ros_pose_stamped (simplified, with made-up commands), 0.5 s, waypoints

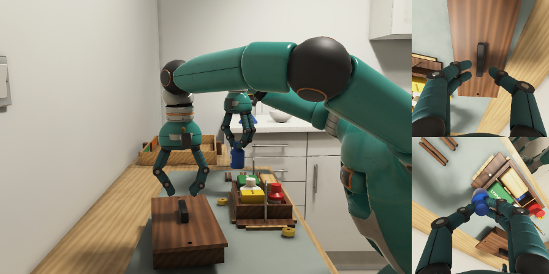R 440 -145 1001, 1 0 -100, -73 69 -1, 16, tips 0 -17 145, 12 16 146, -12 17 147. L 579 158 959, 0 0 -100, 98 18 0, 30, tips 0 24 145, 12 -23 147, -12 -24 147. Base. Camera 512 904 1197, 2 -99 -17, -100 -1 -2
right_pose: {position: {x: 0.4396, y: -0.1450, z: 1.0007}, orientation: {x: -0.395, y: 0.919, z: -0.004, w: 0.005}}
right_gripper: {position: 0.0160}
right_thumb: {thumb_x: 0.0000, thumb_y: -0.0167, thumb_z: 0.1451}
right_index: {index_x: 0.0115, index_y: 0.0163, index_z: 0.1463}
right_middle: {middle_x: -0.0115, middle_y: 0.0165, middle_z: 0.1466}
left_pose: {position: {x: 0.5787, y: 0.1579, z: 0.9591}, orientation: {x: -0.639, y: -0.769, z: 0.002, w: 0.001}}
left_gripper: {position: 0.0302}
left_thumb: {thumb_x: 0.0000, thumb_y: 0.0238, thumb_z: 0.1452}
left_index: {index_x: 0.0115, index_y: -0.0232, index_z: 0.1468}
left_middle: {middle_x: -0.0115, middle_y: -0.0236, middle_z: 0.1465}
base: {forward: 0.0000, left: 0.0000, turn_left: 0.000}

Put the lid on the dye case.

right_pose: {position: {x: 0.3630, y: -0.0311, z: 1.0080}, orientation: {x: -0.486, y: 0.874, z: 0.001, w: 0.002}}
right_gripper: {position: 0.0012}
right_thumb: {thumb_x: 0.0000, thumb_y: -0.0024, thumb_z: 0.1392}
right_index: {index_x: 0.0115, index_y: 0.0051, index_z: 0.1423}
right_middle: {middle_x: -0.0115, middle_y: 0.0033, middle_z: 0.1417}
left_pose: {position: {x: 0.5788, y: 0.1581, z: 0.9592}, orientation: {x: -0.640, y: -0.769, z: 0.002, w: 0.000}}
left_gripper: {position: 0.0300}
left_thumb: {thumb_x: 0.0000, thumb_y: 0.0244, thumb_z: 0.1452}
left_index: {index_x: 0.0115, index_y: -0.0235, index_z: 0.1469}
left_middle: {middle_x: -0.0115, middle_y: -0.0234, middle_z: 0.1465}
